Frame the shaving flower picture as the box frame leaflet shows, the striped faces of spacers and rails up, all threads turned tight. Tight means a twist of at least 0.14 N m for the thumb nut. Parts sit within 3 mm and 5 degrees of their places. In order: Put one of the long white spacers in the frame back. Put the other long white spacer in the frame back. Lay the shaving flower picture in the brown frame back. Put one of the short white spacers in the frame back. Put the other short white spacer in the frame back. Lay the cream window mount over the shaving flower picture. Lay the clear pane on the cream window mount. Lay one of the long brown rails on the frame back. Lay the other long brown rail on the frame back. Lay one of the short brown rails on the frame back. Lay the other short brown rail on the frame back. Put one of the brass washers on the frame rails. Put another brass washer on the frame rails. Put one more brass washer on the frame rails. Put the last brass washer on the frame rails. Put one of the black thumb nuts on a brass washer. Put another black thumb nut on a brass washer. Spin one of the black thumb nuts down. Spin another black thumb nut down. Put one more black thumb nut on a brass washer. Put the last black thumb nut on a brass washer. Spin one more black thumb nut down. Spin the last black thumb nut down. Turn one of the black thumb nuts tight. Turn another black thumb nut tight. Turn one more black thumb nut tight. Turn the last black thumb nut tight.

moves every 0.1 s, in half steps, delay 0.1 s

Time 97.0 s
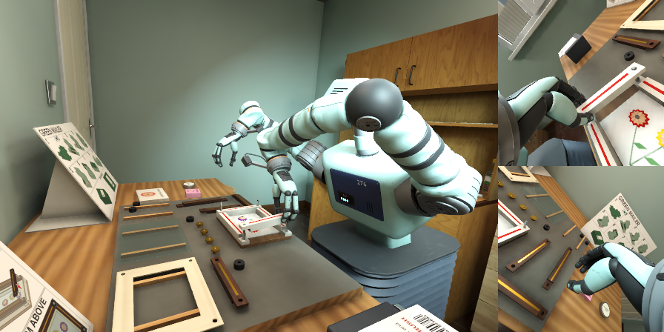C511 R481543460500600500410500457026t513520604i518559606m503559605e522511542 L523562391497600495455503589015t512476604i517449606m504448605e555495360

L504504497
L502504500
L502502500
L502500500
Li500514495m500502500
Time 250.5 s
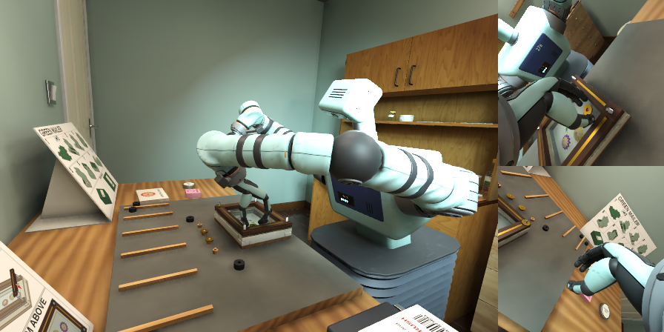C511 R481543459500600500410500457028t513519604i520559605m505560605e521511541 L506566390500600500404500471026t513480604i520441605m505441605e546518354

hold
Lt500496500i500506500m500505500
Lt500496500i500506500m500505500
Li500506500m500505500
Lt500496500i500507499m500505500
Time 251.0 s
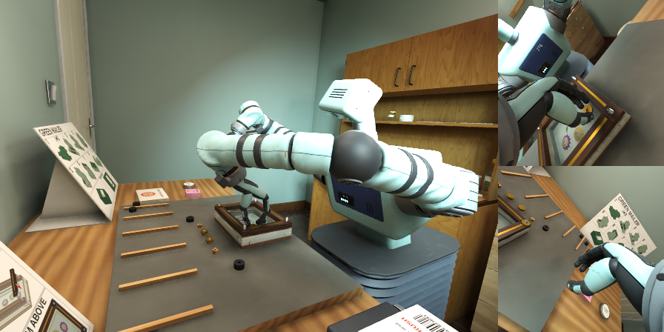C511 R481543460500600500410500457028t513519604i520559605m505560605e521511541 L506566390500600500404500471013t513474604i520448606m505449605e546518354

L502498498t500496500i500507499m500505500
Lt500501500i500506500m500500499
L504500499t500498499i499501499m500501499
Lt500495498i499501498m500502498
Lt501492498i499502498m500504499
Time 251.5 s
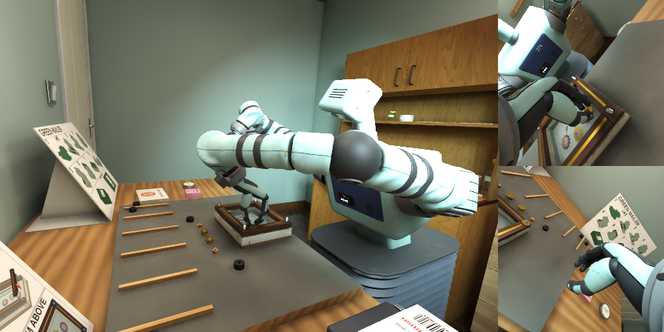C511 R481543459500600500410500457028t513519604i520559605m505560605e521511541 L506566390500600500404500471007t513473604i520454605m505452605e547518354

hold
hold
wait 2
L504498499t500494499i499502500m499504499
hold
Lt500493498
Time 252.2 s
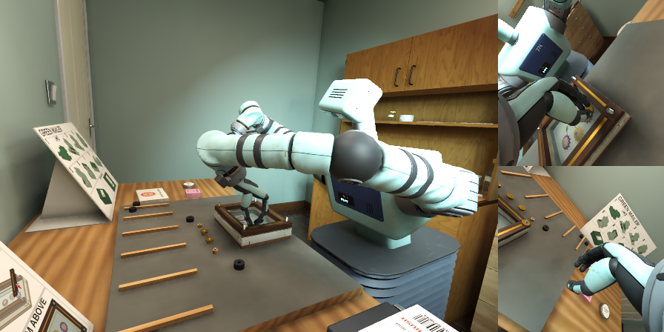C511 R481543459500600500410500457028t513519604i520559605m505560605e521511541 L506566390500600500404500471005t513471604i519455604m505452605e547518354

Lm500504498
Li500502499
hold
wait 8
L502498500
hold
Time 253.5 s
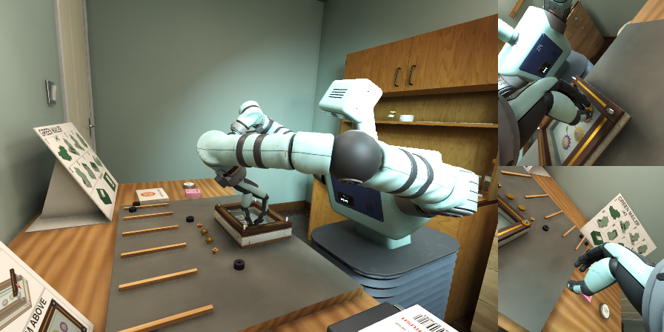C511 R481543459500600500410500457028t513519604i520559605m505560605e521511541 L506566390500600500404500471005t513471604i520455604m505452605e547518354

L504498499
hold
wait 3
L504494499
L504492499t501494498
L504490499
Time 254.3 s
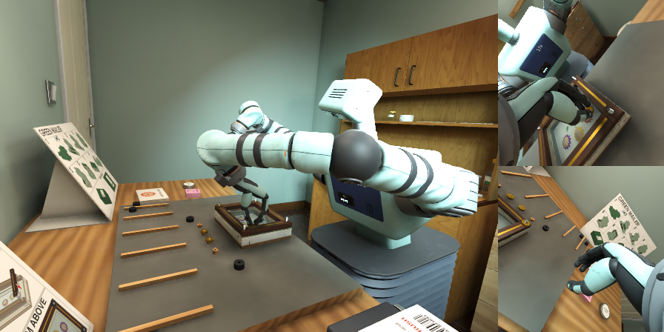C511 R480543459500600500410500457028t513519604i520559605m505560605e521511541 L505565390500600500404500471005t513471604i520455604m505452605e547517354

L504484499t501495499
L504474499i500501500
L501464494
L491462473
L481470452m500503499
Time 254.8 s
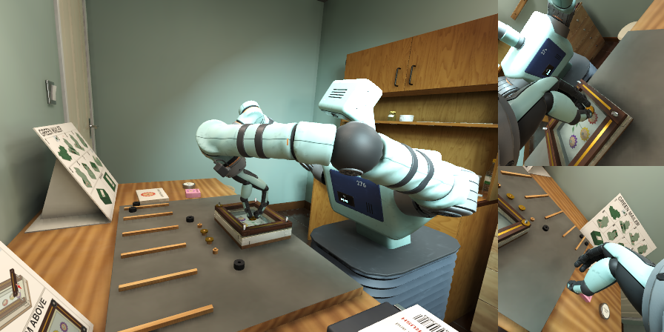C511 R481543460500600500410500457028t513519604i520559605m505560605e521511541 L504558388500600500404500471004t513471604i520455605m505453605e548512356

L481486452
R502498498 L487502462500500502500
L497506480
L503502493t500496499i499503500m500502500
Li500502500
